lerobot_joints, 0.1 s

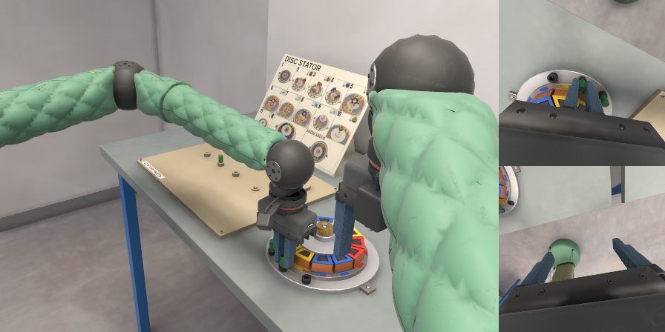R joints 109 75 -84 120 -74 108 -132, 586 -430 1124, 0 0 -100, 0 -100 0, 110. L joints 93 18 -95 100 92 -85 -88, 712 -120 889, 0 0 -100, -18 98 0, 13. Torso joints 566. Camera 245 -657 1437, 52 73 -44, 82 -57 2
{"right_j1.pos": 108.6, "right_j2.pos": 74.9, "right_j3.pos": -84.3, "right_j4.pos": 120.4, "right_j5.pos": -73.6, "right_j6.pos": 107.6, "right_j7.pos": -131.8, "right_grip.pos": 100, "left_j1.pos": 93.2, "left_j2.pos": 17.5, "left_j3.pos": -95.2, "left_j4.pos": 99.6, "left_j5.pos": 91.8, "left_j6.pos": -85.1, "left_j7.pos": -88.0, "left_grip.pos": 12, "t1.pos": 566.1}

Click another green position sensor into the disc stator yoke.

{"right_j1.pos": 108.7, "right_j2.pos": 74.8, "right_j3.pos": -84.3, "right_j4.pos": 120.2, "right_j5.pos": -73.6, "right_j6.pos": 107.7, "right_j7.pos": -131.8, "right_grip.pos": 100, "left_j1.pos": 92.9, "left_j2.pos": 17.5, "left_j3.pos": -95.5, "left_j4.pos": 99.5, "left_j5.pos": 91.7, "left_j6.pos": -84.9, "left_j7.pos": -88.1, "left_grip.pos": 0, "t1.pos": 565.1}
